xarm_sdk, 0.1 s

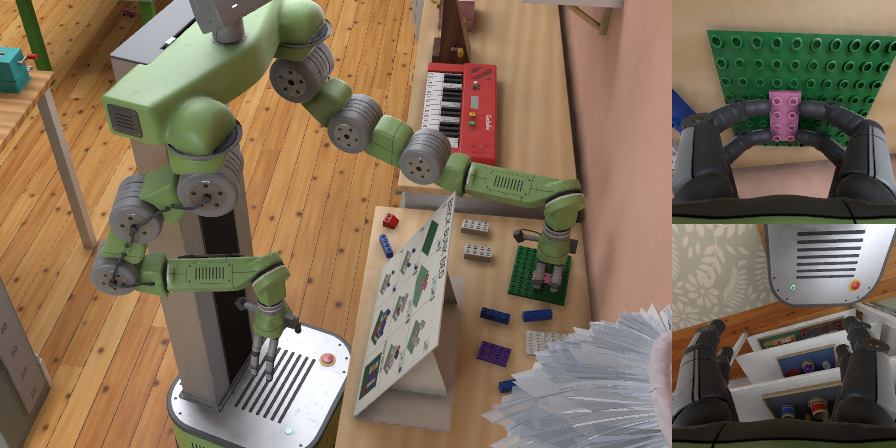R 157 -166 648, 1 0 -100, 0 100 0, 126, tips 18 -74 147, 18 74 147, -18 74 147, -18 -74 147. L 679 203 728, 2 1 -100, -10 100 0, 26, tips 18 21 130, 18 -20 130, -18 -20 130, -18 21 131. Base. Camera 766 -1162 2109, -30 67 -68, 92 40 -2
right.set_servo_cartesian([157.3, -166.2, 648.3, 180.0, 0.4, 180.0])
right.set_gripper_position(850)
right.move_thumb(18.4, -73.9, 146.7)
right.move_index(18.4, 73.7, 146.7)
right.move_middle(-18.4, 73.7, 146.7)
right.move_ring(-18.4, -73.7, 146.7)
left.set_servo_cartesian([679.1, 203.3, 727.6, 179.8, 1.0, -174.5])
left.set_gripper_position(173)
left.move_thumb(18.4, 21.3, 129.6)
left.move_index(18.4, -20.4, 130.0)
left.move_middle(-18.4, -20.4, 130.4)
left.move_ring(-18.4, 20.9, 130.6)
base.move(0.0, 0.0, 0.0)

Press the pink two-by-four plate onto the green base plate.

right.set_servo_cartesian([158.3, -166.0, 648.4, 180.0, 0.2, 180.0])
right.move_thumb(18.4, -73.8, 146.7)
right.move_index(18.4, 73.6, 146.7)
right.move_ring(-18.4, -73.6, 146.7)
left.set_servo_cartesian([676.7, 203.4, 715.4, 179.7, 0.4, -174.6])
left.set_gripper_position(71)
left.move_thumb(18.4, 11.9, 125.3)
left.move_index(18.4, -4.4, 122.7)
left.move_middle(-18.4, -4.4, 122.8)
left.move_ring(-18.4, 2.6, 121.7)
